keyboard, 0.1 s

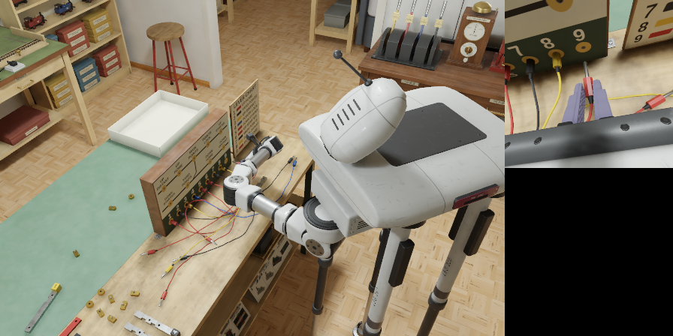R -87 1267 1483, -61 71 35, 49 -1 87, 14. Base. Camera 2157, -2 66 75, 100 3 0

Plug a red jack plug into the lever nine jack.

> a4 f3 w2 x14
